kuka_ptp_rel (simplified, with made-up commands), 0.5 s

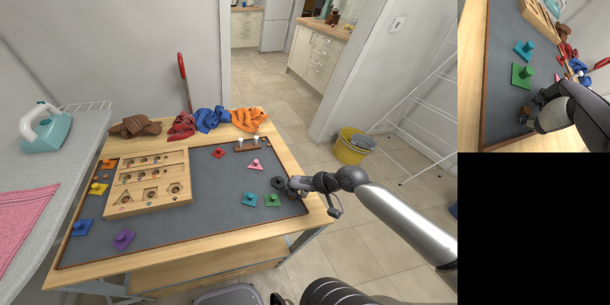R joints 115 110 59 124 -80 -56 -35, 361 -295 873, 2 3 -100, 71 70 3, 5, tips 13 26 105, 13 52 105, 5 36 60, -8 34 54. Torso joints 729. Base. Head -12 47. Camera 128 -20 1401, 67 -15 -73, -21 -98 0

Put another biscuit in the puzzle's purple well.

PTP_REL {A1 1.99, A2 -2.17, A3 4.61, A4 2.66, A5 0.91, A6 -3.96, A7 4.12}
GRIP(0.0)
SET_middle({middle_x 0.0, middle_y 0.1, middle_z -1.2})
SET_ring({ring_x 0.0, ring_y 1.1, ring_z -2.2})
